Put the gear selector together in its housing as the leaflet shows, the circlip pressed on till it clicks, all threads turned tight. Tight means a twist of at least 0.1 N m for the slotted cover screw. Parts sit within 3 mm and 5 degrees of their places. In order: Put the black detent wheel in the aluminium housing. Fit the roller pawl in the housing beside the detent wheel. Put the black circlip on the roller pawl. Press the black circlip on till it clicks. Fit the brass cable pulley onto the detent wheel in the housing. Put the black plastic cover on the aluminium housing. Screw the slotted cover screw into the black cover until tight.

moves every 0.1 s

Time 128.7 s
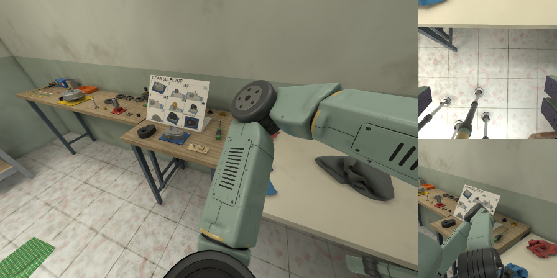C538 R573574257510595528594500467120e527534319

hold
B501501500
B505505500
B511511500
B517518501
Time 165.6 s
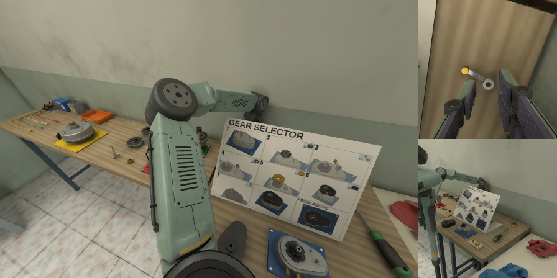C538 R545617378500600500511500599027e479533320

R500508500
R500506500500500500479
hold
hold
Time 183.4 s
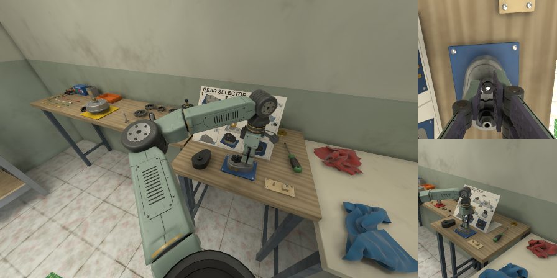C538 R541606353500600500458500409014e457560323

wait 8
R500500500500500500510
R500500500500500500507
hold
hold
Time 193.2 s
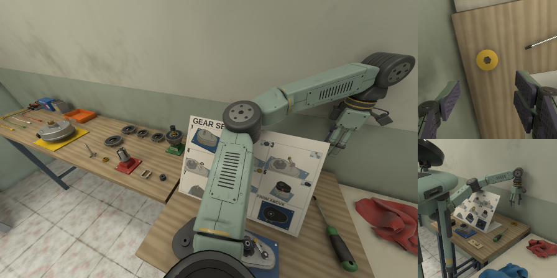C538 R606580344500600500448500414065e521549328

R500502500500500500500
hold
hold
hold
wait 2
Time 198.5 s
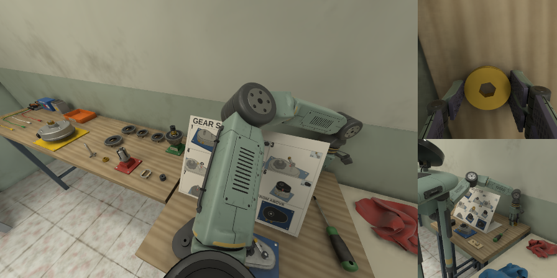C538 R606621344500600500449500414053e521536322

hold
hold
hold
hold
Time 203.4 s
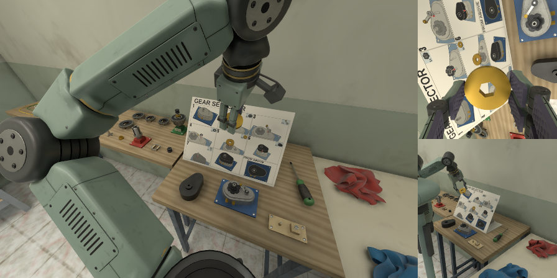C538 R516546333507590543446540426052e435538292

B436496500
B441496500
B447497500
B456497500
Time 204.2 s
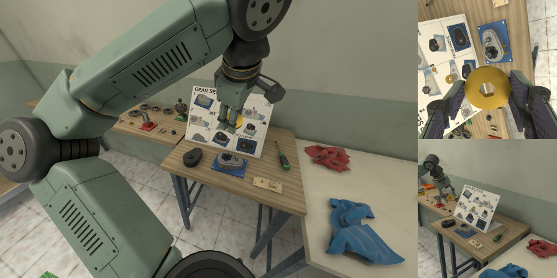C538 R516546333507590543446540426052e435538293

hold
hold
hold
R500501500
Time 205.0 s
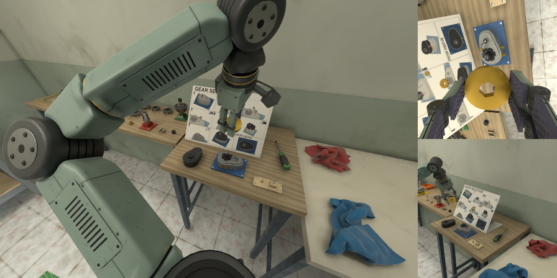C538 R517553337507592537446535424052e436540295

R504549527488500502500
R504551528488500502500
R504553529488500502500
R505554529487500502500e511516520
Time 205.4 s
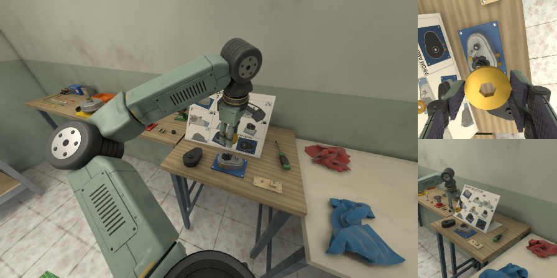C538 R519575348504598520445518419052e439548304

R505553529487500502500e513508517
R504550527488500502500e515510518
R503540521492500502500
R502528513495500501500
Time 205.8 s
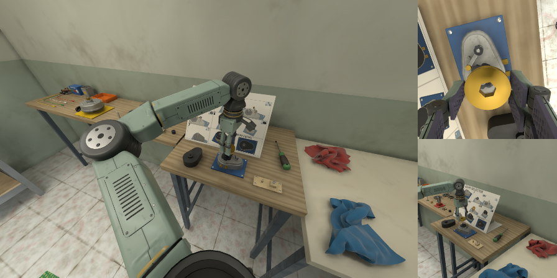C538 R520595359500600502444502417052e444553311

R501518507
R500510503
R500506500500500500500
R500503500
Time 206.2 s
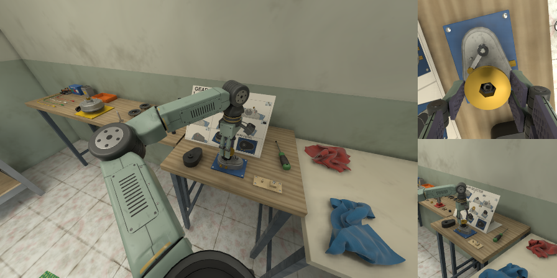C538 R520601361500600500445500417052e445556313

R500501500
hold
hold
R499500500
R498501501
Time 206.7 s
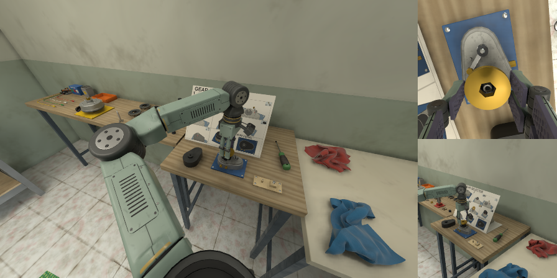C538 R520602361500600500445500417052e445557313

R497502501
R497502501
R498503501
R499504501
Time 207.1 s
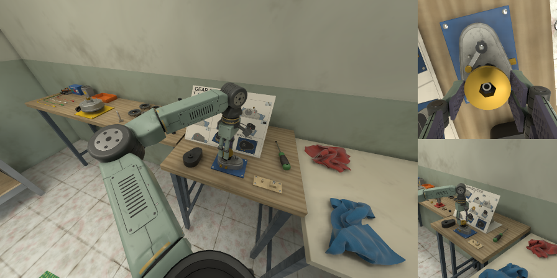C538 R519603361500600500445500417052e444557313

R500505500
R500505500
R500505500
R500506500
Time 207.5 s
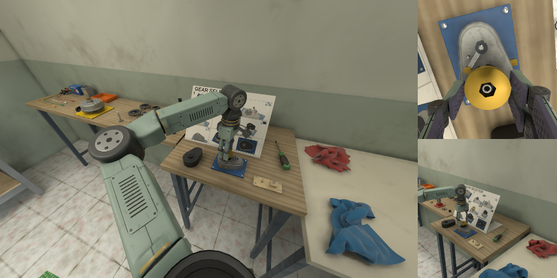C538 R519605362500600500445500417052e444558313

R500500500
hold
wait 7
R501501500
hold
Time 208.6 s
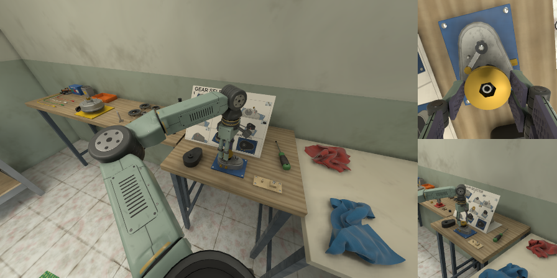C538 R519605362500600500445500417052e444558313

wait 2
R500502500
R500503500
R500505500
R500507500
R500500500
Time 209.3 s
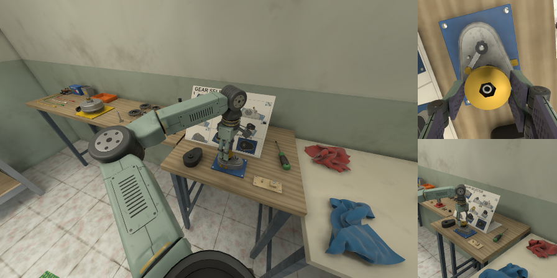C538 R519605362500600501445501417052e444558313

hold
hold
R500500500
hold
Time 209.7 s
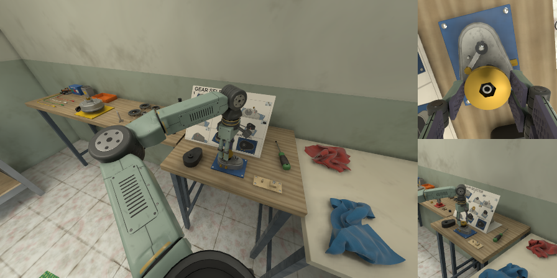C538 R519605361500600500445500417052e444558313

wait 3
R500501500
hold
hold
R500501501
R500502501
R500503500
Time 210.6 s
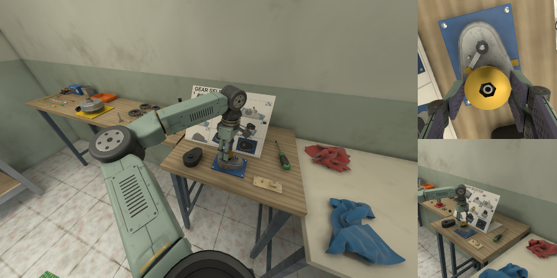C538 R519605362500600500445500417052e444558313

R500503499
R500503500
R500503500
hold
hold
R500500500
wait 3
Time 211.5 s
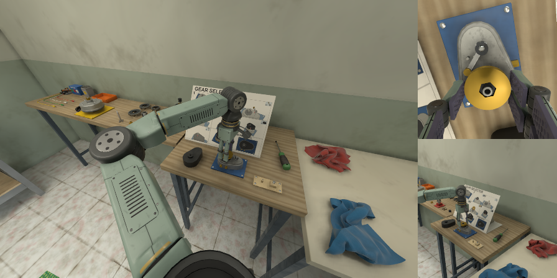C538 R519606362500600500445500417052e444559313

R500500500500500500510
hold
hold
hold
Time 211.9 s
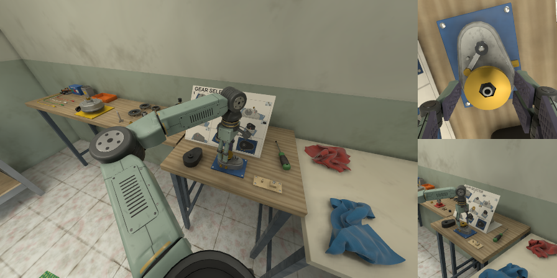C538 R519606362500600500445500417063e444559313

R500499500
R500495500
R500490500
R498484500502500500500
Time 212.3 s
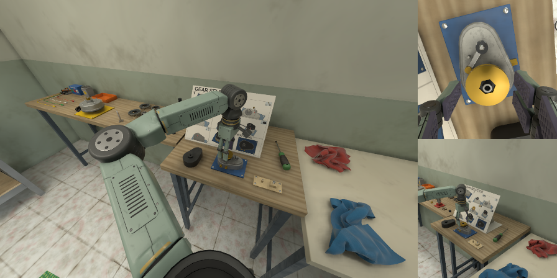C538 R519604362500600500445500417063e444558313

R494480501505500500500
R483480502512500499500
R472484503518500499473
R462491504521501500500
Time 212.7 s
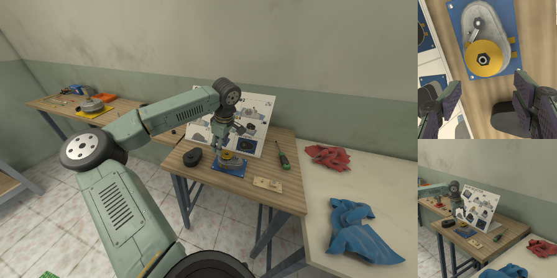C538 R511596363501598520444517419060e437555305

R456497505519501501500
R449500504508501502500
R448501503495501503500
R450504502483501502500
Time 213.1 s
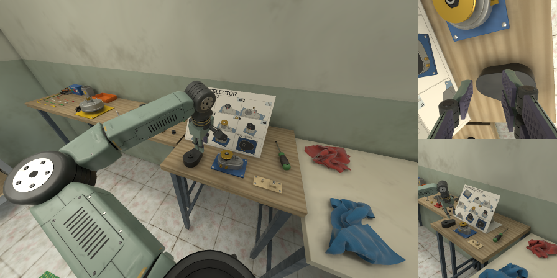C538 R490596364499597526442520421036e425558291

R457507501477501500500
R470511500479501499500e505497507
R482514500486501500500e505491504
R492514500493500500500e503494502
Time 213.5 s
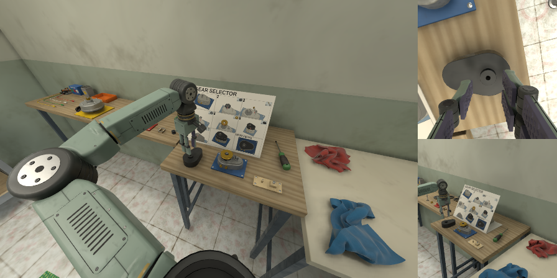C538 R478601364500600501441501419036e426557291

R498511500498500500500
R500506500
hold
hold
R500505501
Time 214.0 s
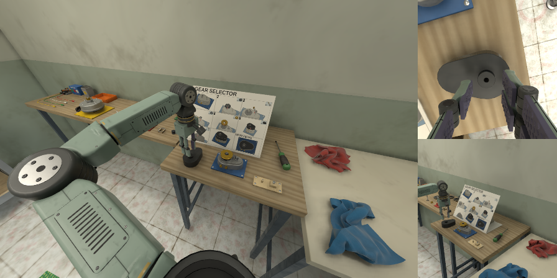C538 R478603364500600500441500419036e426557292

R500511501500501500500
R500516501
R500518502500501500500
R499516501
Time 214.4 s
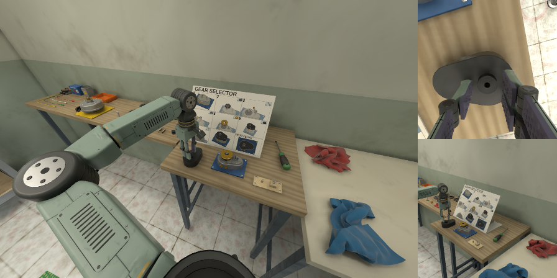C538 R478609365500600500440500420036e425560292

R500510500
R500504500
hold
hold
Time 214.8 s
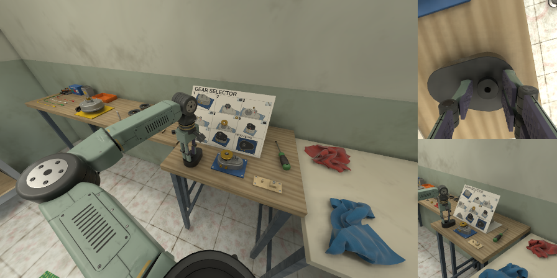C538 R478612365500600500440500420036e425561292

R500500500500500500480
hold
hold
hold
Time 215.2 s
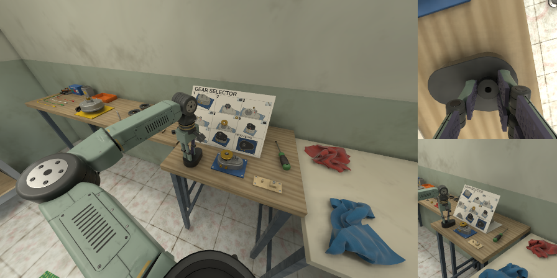C538 R478612365500600500440500420024e425561292

hold
hold
hold
hold
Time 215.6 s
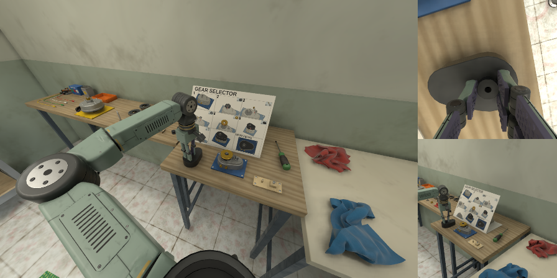C538 R478612365500600500440500420024e425561292

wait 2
R500496500
R500490500
R500479500
R501471500500501500500
